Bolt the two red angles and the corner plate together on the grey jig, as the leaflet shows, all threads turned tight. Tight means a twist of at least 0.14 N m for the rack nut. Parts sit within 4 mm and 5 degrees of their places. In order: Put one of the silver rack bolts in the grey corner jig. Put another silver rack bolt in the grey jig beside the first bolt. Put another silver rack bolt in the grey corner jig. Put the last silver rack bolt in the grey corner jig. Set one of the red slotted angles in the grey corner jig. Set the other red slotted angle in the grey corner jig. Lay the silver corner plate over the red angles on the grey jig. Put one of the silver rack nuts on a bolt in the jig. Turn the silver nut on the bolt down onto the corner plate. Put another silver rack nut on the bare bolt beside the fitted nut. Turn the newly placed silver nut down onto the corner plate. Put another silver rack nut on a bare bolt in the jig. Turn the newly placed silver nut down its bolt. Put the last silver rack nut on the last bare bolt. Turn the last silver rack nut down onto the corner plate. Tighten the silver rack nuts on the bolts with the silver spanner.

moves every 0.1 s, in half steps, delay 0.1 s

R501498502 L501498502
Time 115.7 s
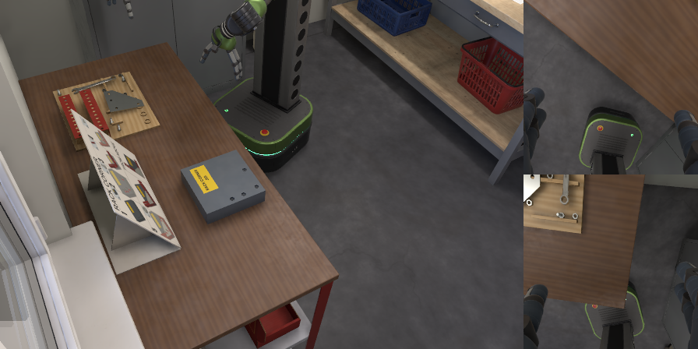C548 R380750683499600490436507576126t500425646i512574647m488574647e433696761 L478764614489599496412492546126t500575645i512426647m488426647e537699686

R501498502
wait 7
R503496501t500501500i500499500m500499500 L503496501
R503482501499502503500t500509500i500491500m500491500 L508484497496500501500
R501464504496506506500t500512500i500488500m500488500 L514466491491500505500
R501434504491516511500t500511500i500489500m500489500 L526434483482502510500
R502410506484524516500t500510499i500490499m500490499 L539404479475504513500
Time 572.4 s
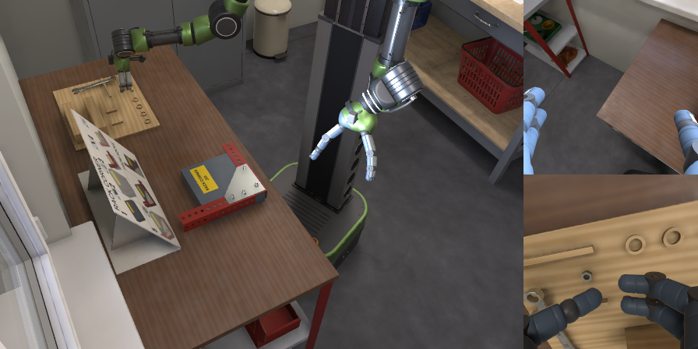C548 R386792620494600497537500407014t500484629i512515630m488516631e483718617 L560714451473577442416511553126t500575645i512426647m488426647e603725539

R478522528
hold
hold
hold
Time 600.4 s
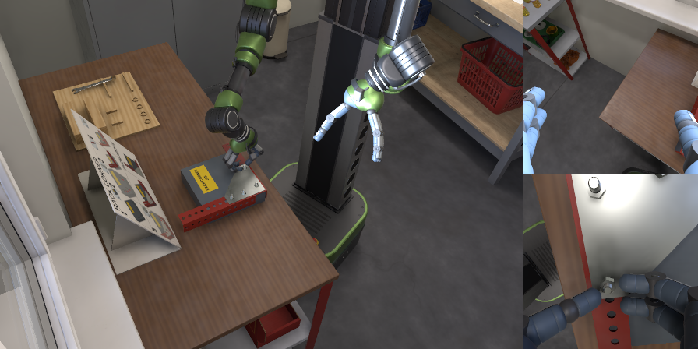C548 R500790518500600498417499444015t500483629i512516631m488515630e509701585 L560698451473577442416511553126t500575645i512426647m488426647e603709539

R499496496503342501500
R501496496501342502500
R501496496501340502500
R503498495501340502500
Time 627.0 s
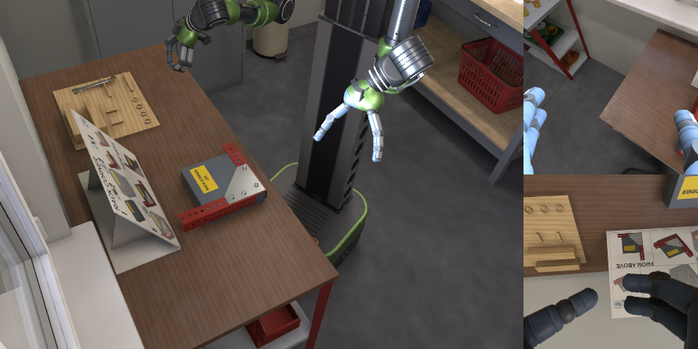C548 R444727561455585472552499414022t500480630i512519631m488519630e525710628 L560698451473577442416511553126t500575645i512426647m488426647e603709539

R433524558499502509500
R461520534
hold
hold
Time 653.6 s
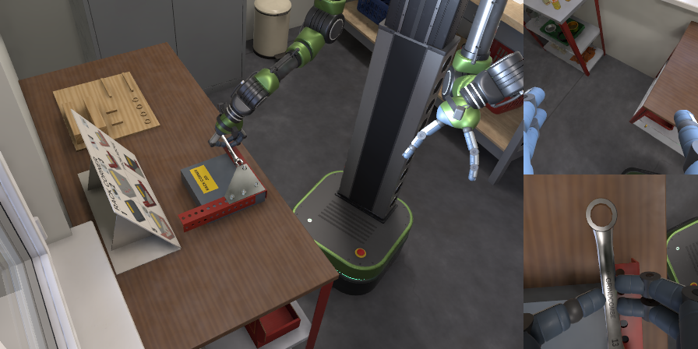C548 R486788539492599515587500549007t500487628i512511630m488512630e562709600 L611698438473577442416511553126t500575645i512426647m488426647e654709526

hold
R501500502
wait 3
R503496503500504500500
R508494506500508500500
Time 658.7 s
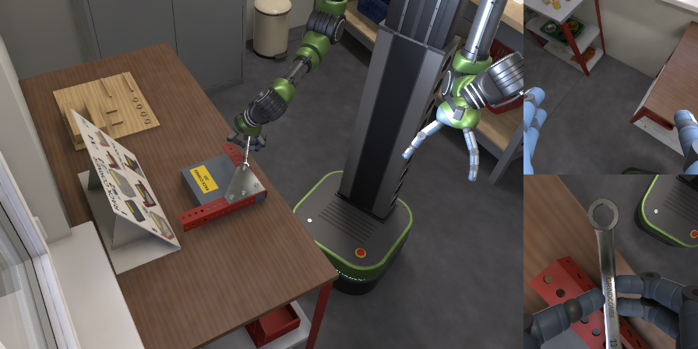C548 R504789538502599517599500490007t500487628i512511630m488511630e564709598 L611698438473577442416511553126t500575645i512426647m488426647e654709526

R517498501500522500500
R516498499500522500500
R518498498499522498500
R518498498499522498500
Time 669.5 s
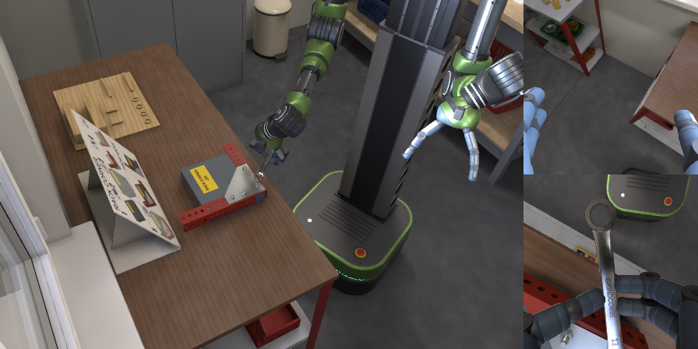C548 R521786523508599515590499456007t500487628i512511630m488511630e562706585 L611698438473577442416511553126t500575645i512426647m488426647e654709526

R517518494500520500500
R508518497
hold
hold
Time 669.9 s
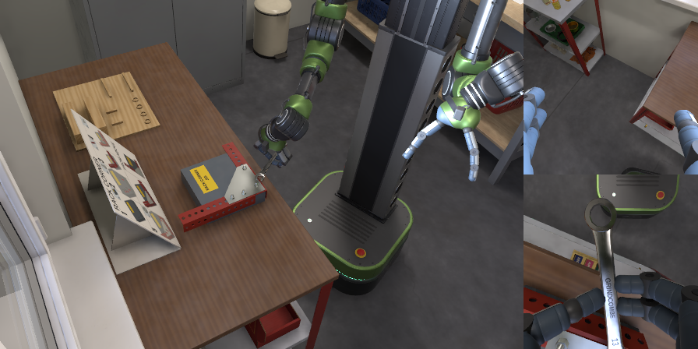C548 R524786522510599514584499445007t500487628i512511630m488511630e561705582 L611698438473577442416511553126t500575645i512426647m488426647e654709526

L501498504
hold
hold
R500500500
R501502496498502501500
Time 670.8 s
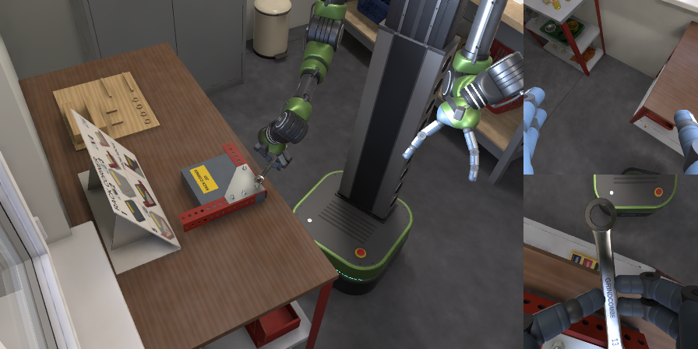C548 R524788520510599513582499443007t500487628i512511630m488511630e561705581 L611698438473577442416511553126t500575645i512426647m488426647e654709526

R494500489
R497500491
R497498492
R497498492
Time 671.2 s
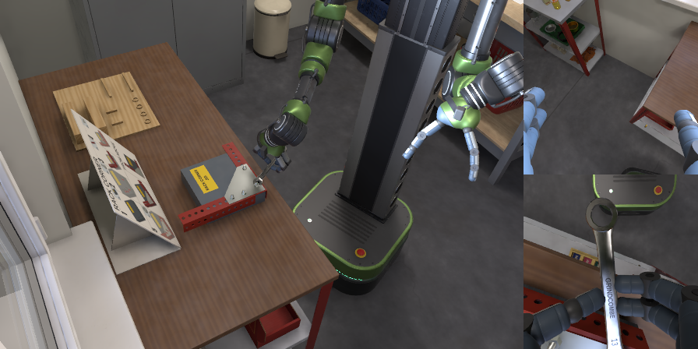C548 R523789518510599513582499443007t500487628i512511630m488511630e560704578 L611698438473577442416511553126t500575645i512426647m488426647e654709526

R498498494
hold
hold
hold
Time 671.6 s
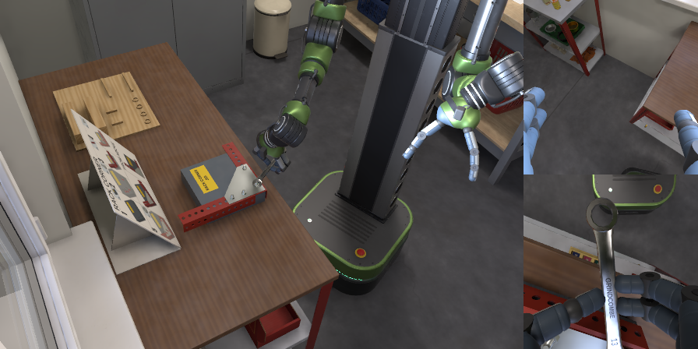C548 R523789517510599513582499443007t500487628i512511630m488511630e559703577 L611698438473577442416511553126t500575645i512426647m488426647e654709526

hold
R504498499500506500500
R507498496500512500500
R511498494500516500500
R512498492500518500500
R514498491500518500500
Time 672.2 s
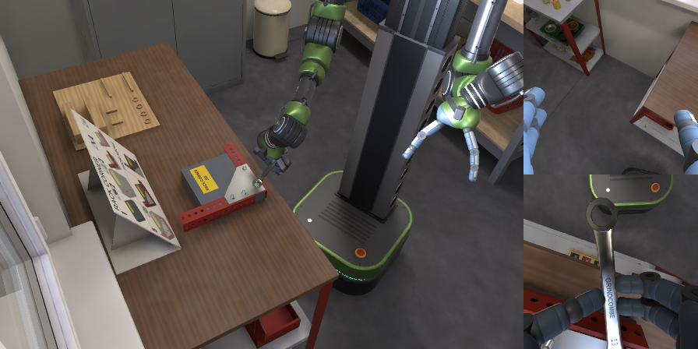C548 R524789516511599512580499439007t500487628i512511630m488511630e559703575 L611698438473577442416511553126t500575645i512426647m488426647e654709526

R514498491500518500500
R512498492500520500500
R512498492500520500500
R511498490500520500500
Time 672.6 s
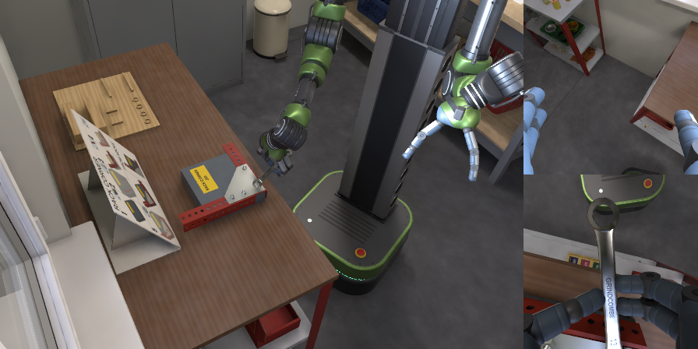C548 R526789515512599511574499433007t500487628i512511630m488511630e559702573 L611698438473577442416511553126t500575645i512426647m488426647e654709526

R511498490500520500500
R511498490500520500500
R511498488500522500500
R511498488500522500500
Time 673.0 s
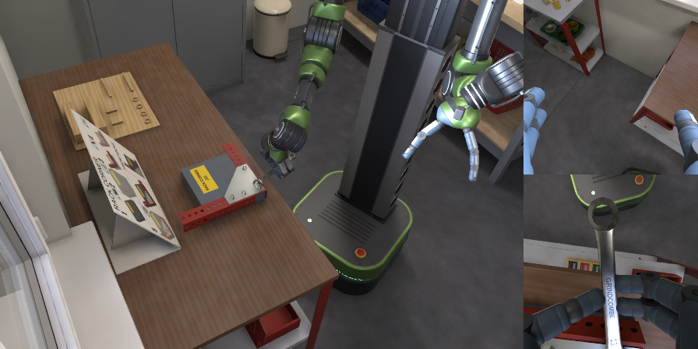C548 R528789513513599510566499424007t500487628i512511630m488511630e558700570 L611698438473577442416511553126t500575645i512426647m488426647e654709526

R511498488500522500500
R509498489500520500500
R509498489500520500500
R509498489500520500500
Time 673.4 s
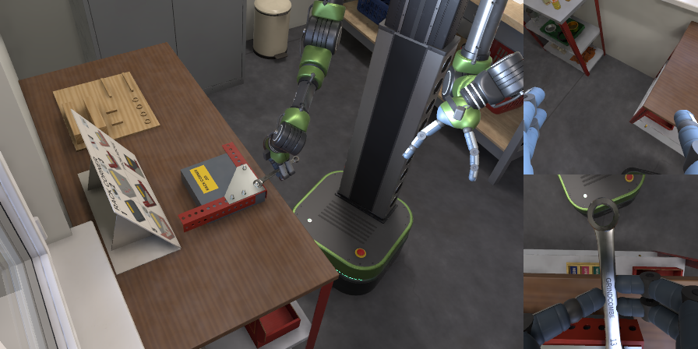C548 R529789511514599509556499417007t500487628i512511630m488511630e557698567 L611698438473577442416511553126t500575645i512426647m488426647e654709526

R509498489500522500500
R508498487500522500500
R508498487500522500500
R506498487500522500500
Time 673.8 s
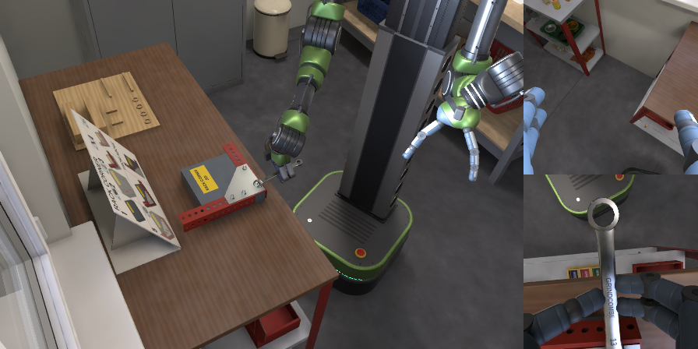C548 R530789509515599507547500412007t500487628i512511630m488511630e556696564 L611698438473577442416511553126t500575645i512426647m488426647e654709526

R506496487500520500500
R506498487500520500500
R506498487500520500500
R506498485500522500500
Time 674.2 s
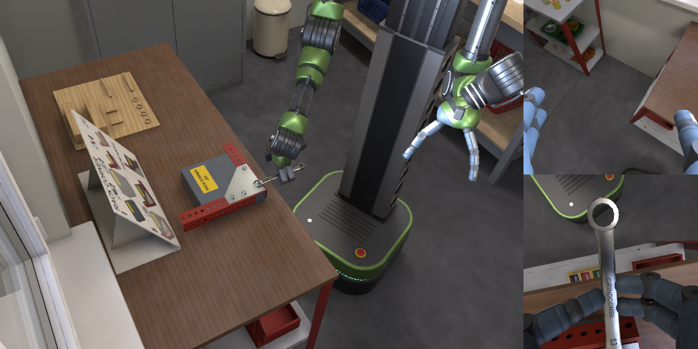C548 R531789507515599506537500407007t500487628i512511630m488511630e554694560 L611698438473577442416511553126t500575645i512426647m488426647e654709526

R504498488500522500500
R504498486500522500500
R504496486498522501500
R504498486498520501500
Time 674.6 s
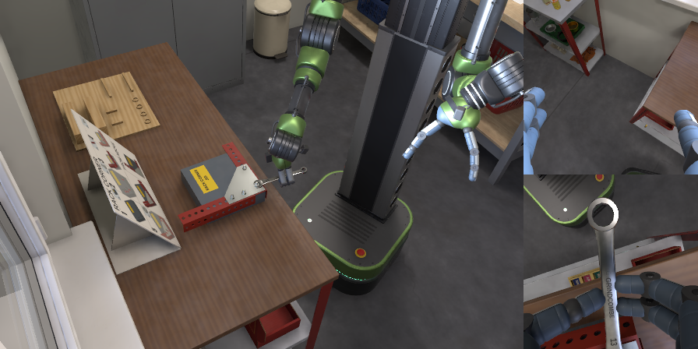C548 R532789504516599504525500403007t500487628i512511630m488511630e553691557 L611698438473577442416511553126t500575645i512426647m488426647e654709526

R504498486497520499500
R503498484499520498500
R502498487499522498500
R502496487500520500500
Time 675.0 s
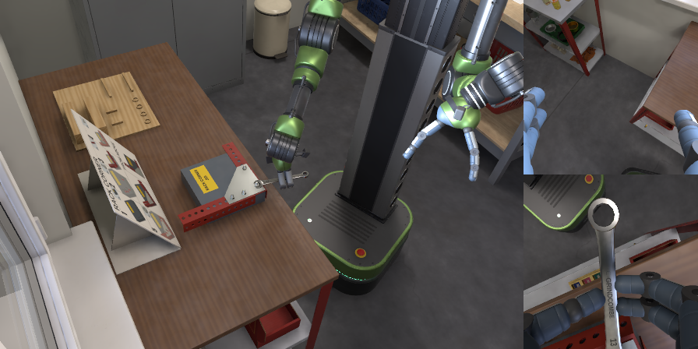C548 R533789502516599502516499401007t500487628i512511630m488511630e551689554 L611698438473577442416511553126t500575645i512426647m488426647e654709526

R501496491500514500500
R501496496
hold
hold
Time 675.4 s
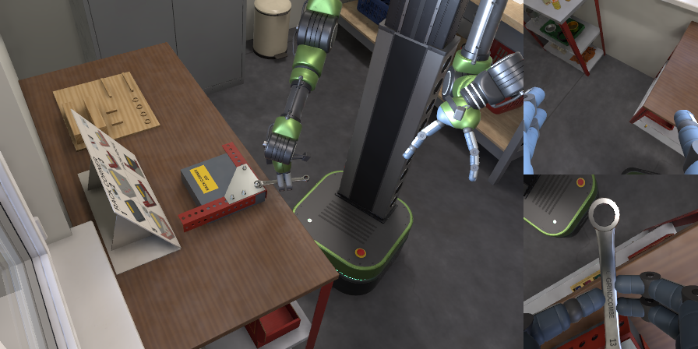C548 R533789500516599500506499400007t500487628i512511630m488511630e549685550 L611698438473577442416511553126t500575645i512426647m488426647e654709526

hold
hold
R499498511500492500500
R499498517500486500500
R502498518
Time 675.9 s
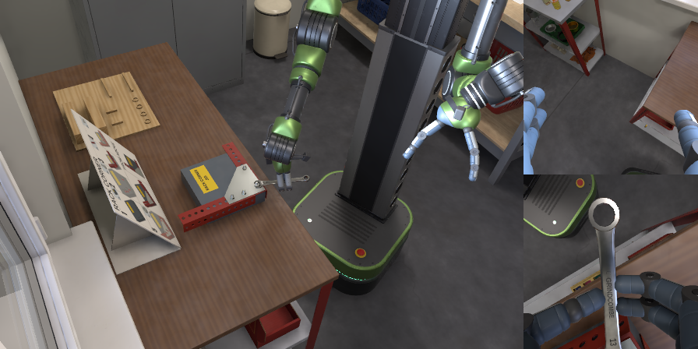C548 R533789500517599500506499400007t500487628i512511630m488511630e549685550 L611698438473577442416511553126t500575645i512426647m488426647e654709526

R508496516500490500500
R515496514
R521498514
R523496513
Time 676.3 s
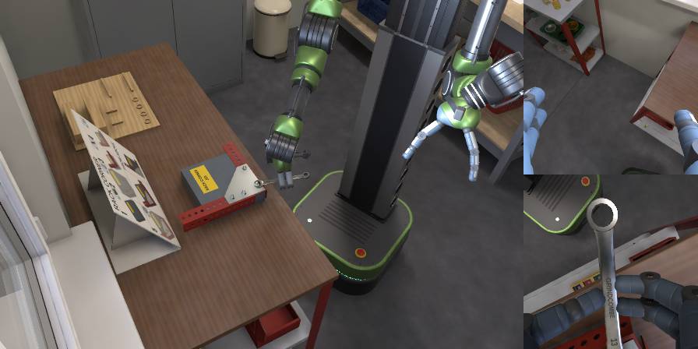C548 R533789502517599501512499401007t500487628i512511630m488511630e551689554 L611698438473577442416511553126t500575645i512426647m488426647e654709526

R523494513
R516494510
hold
hold
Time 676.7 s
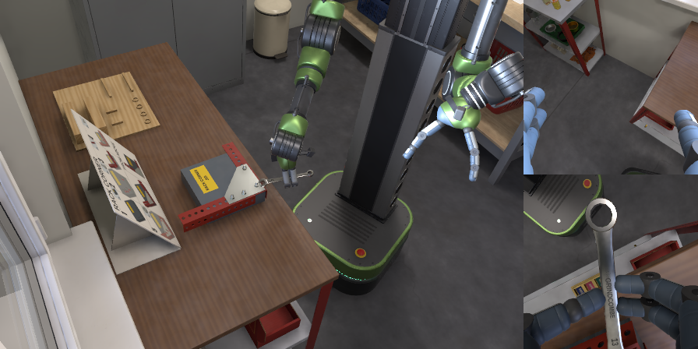C548 R537788503516599501512499401007t500487628i512511630m488511630e554693558 L612698438473577442416511553126t500575645i512426647m488426647e654709526

hold
hold
R501496502494500502500
R501494504487498504500
R500486506478494509500
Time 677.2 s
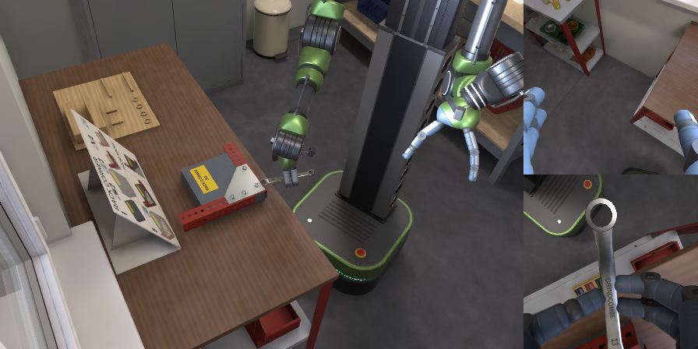C548 R537788503516599501512499401007t500487628i512511630m488511630e554693559 L611698438473577442416511553126t500575645i512426647m488426647e654709526

R498478513470488512500
R489470523473476515500
R481468532484464514500
R474476536497456511500
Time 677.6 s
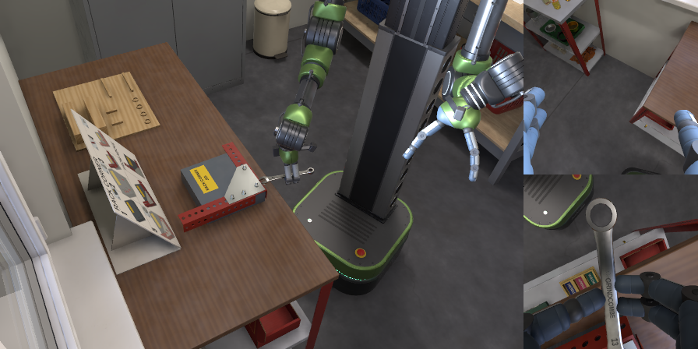C548 R537786504512599489518487402007t500487628i512511630m488511630e559701571 L611698438473577442416511553126t500575645i512426647m488426647e654709526

R470484537509452508500
R469492533516452505500
R470496531522452501500
R472498530523454499500t500513491i500490495m500491496
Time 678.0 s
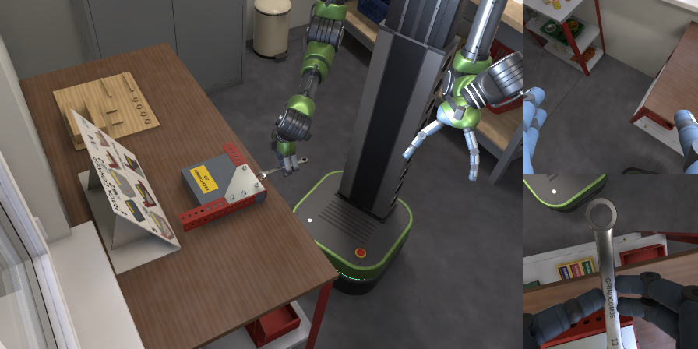C548 R532783509509599492541489409007t500487628i512511630m488511630e561704577 L611698438473577442416511553126t500575645i512426647m488426647e654709526

R475498532522452497500
R473498534516450497500
R472498537510448499500
R471500539506448498500
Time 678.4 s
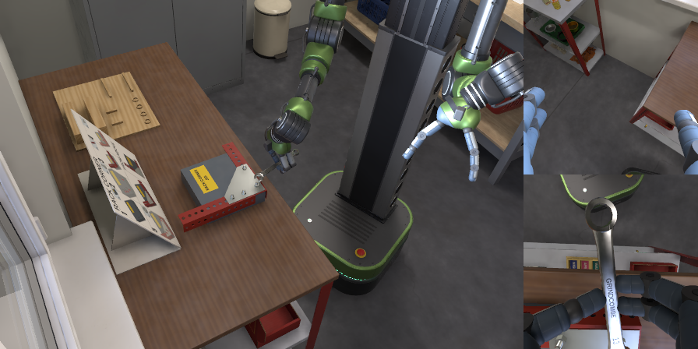C548 R528783514511599506562498422007t500488627i512512630m488512631e560703576 L611698438473577442416511553126t500575645i512426647m488426647e654709526

R470502542504448499500
R467508540504448499500t500511493m500490494
R467514540504448499500
R475522532502456499500
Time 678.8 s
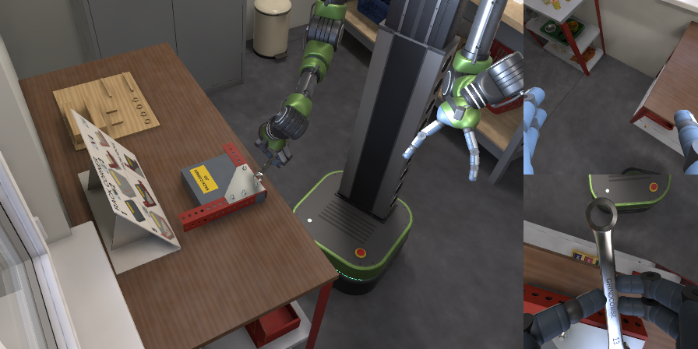C548 R523783520509599511581499441007t500488627i512512630m488512631e561705581 L611698438473577442416511553126t500575645i512426647m488426647e654709526

R482526523502466499500
R492522513500480500500
hold
hold
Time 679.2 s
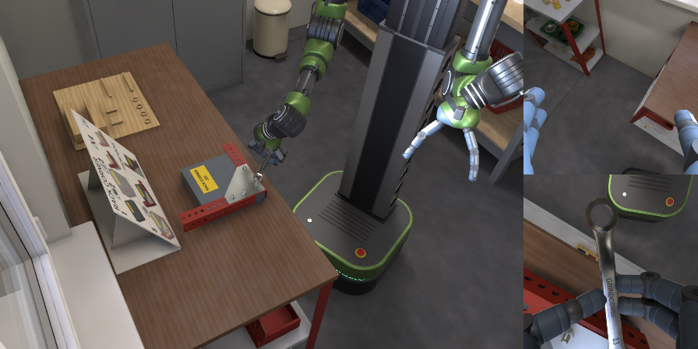C548 R520787523508599515591499459007t500488627i512512630m488512631e562706585 L611698438473577442416511553126t500575645i512426647m488426647e654709526

hold
hold
hold
R500500500t500511494i500489494m500489493
R501502496500504500500
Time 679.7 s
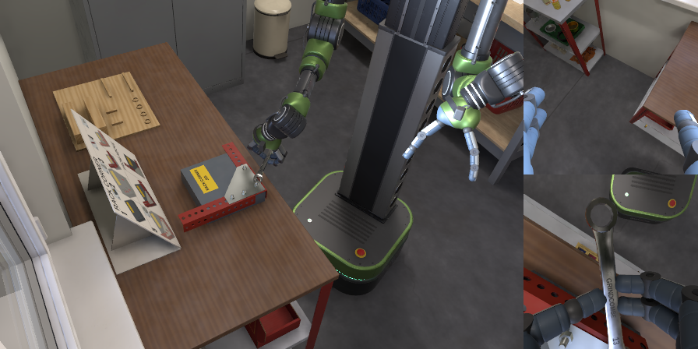C548 R520788524507599515592499460007t500488627i512512630m488512631e562706586 L611698438473577442416511553126t500575645i512426647m488426647e654709526

R501504491500506500500
R503504489
R501504489
R500500487
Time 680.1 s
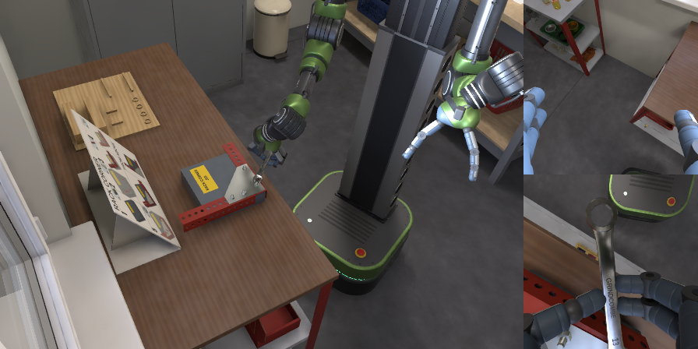C548 R520788523507599515591499459007t500487628i512512630m488512630e561706584 L611698438473577442416511553126t500575645i512426647m488426647e654709526

R498500488
R498498488
R498498488
R498498488
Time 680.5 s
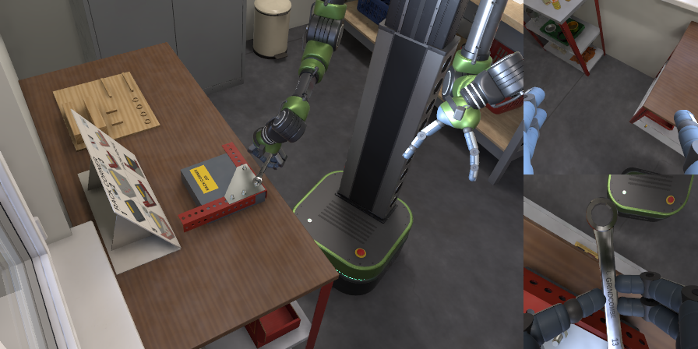C548 R520789521508599515591499458007t500487628i512512630m488512630e561705582 L611698438473577442416511553126t500575645i512426647m488426647e654709526

R499498490
R497498492
hold
hold
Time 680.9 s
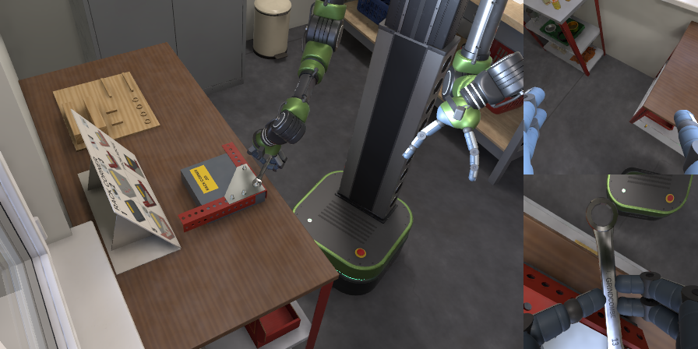C548 R520789519508599514591499458007t500487628i512512630m488512630e560704580 L611698438473577442416511553126t500575645i512426647m488426647e654709526

hold
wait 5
R501500504500504500500
R504500501500508500500
R510498499500514500500
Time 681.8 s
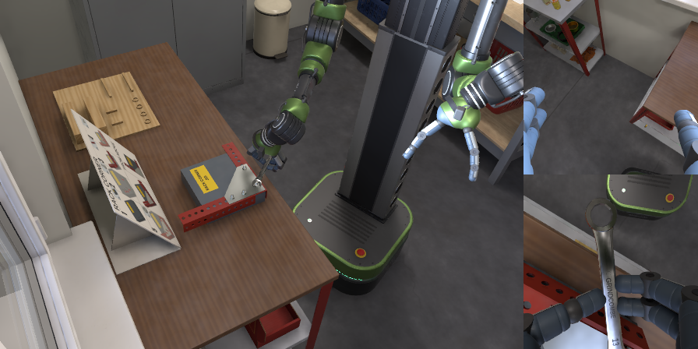C548 R520789519508599514591499458007t500487628i512512630m488512630e560704580 L611698438473577442416511553126t500575645i512426647m488426647e654709526

R513498496500518500500
R515498495498520501500
R515498495500520500500
R515498493500520500500
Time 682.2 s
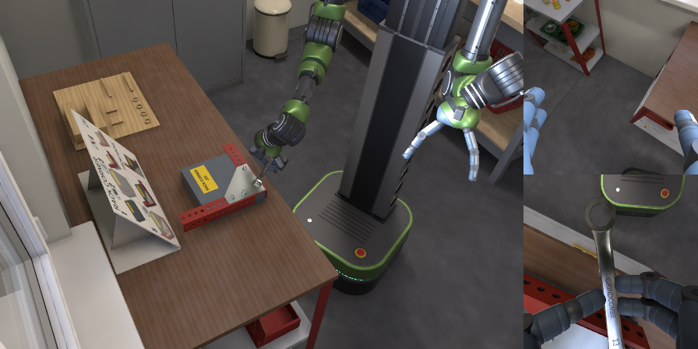C548 R521789518509599514586499449007t500487628i512511630m488512630e560704578 L611698438473577442416511553126t500575645i512426647m488426647e654709526

R515498493500520500500
R515498493500520500500
R515498493500520500500
R514498491500520500500
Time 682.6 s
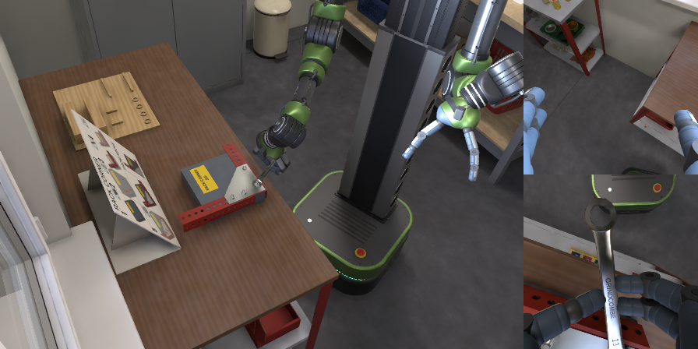C548 R523789517510599513580499441007t500487628i512511630m488512630e559703576 L611698438473577442416511553126t500575645i512426647m488426647e654709526

R514498491500522500500
R514498491500522500500
R514498491500522500500
R514498491500522500500
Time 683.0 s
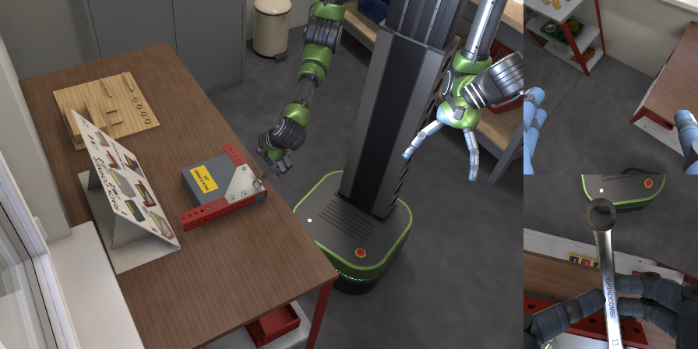C548 R525789515512599511573499432007t500487628i512511630m488512630e558702573 L611698438473577442416511553126t500575645i512426647m488426647e654709526

R513498489500522500500
R511498490500522500500
R511498490500522500500
R511498490500520500500
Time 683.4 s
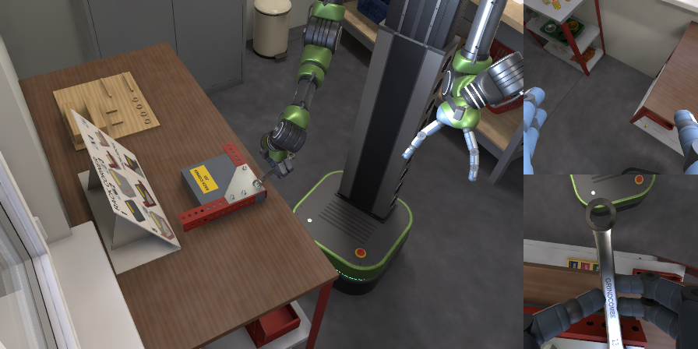C548 R527789513513599510566499425007t500487628i512511630m488511630e558700570 L611698438473577442416511553126t500575645i512426647m488426647e654709526

R511498490500520500500
R511498490500520500500
R511498488500522500500
R511498488500522500500
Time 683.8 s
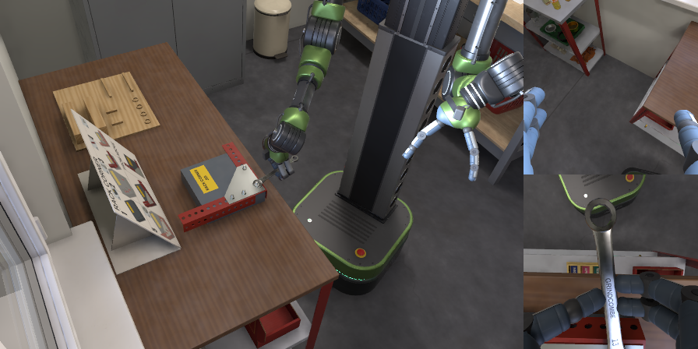C548 R528789511514599509557499418007t500487628i512511630m488511630e557699567 L611698438473577442416511553126t500575645i512426647m488426647e654709526

R511498488500522500500
R509498489500522500500
R508498487500522500500
R508498487500522500500
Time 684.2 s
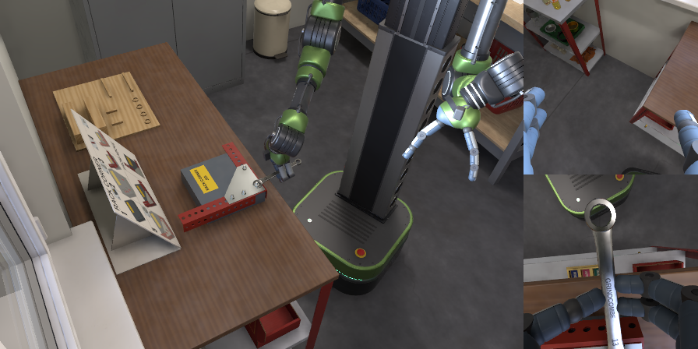C548 R530789509515599507547499412007t500487628i512511630m488511630e556697564 L611698438473577442416511553126t500575645i512426647m488426647e654709526

R508498487501522502500
R508498485500522500500
R508498485500522500500t500511494i500489493
R506498485500522500500
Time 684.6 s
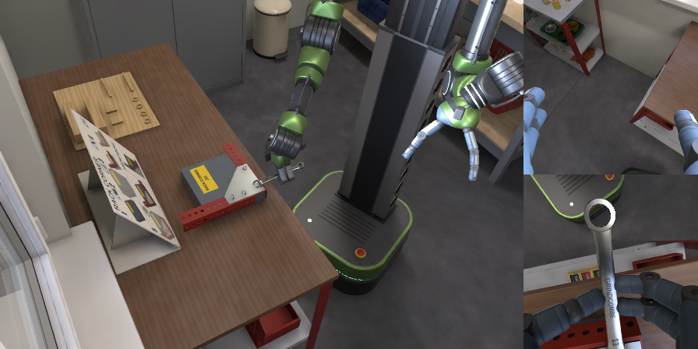C548 R531789507515599506537500407007t500487628i512511630m488511630e554695561 L611698438473577442416511553126t500575645i512426647m488426647e654709526

R506498485500522500500
R506498485500520500500
R506498485498520501500
R505498484498520501500
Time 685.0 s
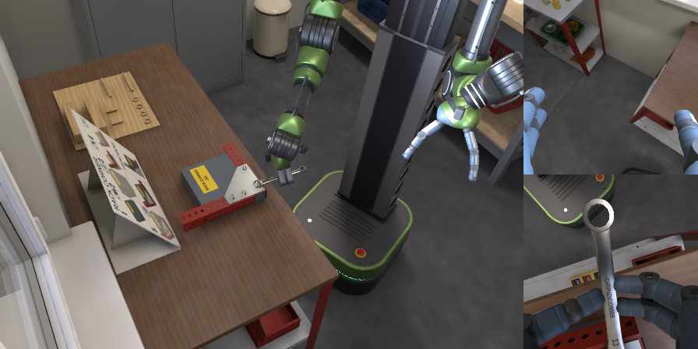C548 R532789505516599504525500403007t500486628i512511630m488511630e553692558 L611698438473577442416511553126t500575645i512426647m488426647e654709526

R505498484498522501500
R505498484500522500500
R502498487500518500500
hold
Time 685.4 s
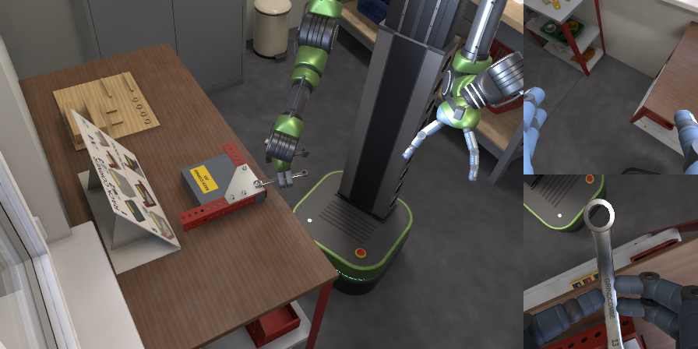C548 R532789503516599502514500401007t500486628i512511630m488511630e551689554 L611698438473577442416511553126t500575645i512426647m488426647e654709526

hold
hold
hold
R500496506498492501500
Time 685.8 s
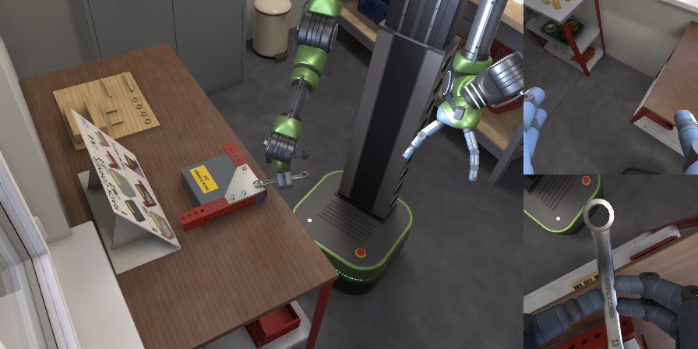C548 R532789502516599502511500401007t500486628i512511630m488511630e550687552 L611698438473577442416511553126t500575645i512426647m488426647e654709526

R500496513498486501500
R503498516500486500500
R507498515500490500500
R513498515
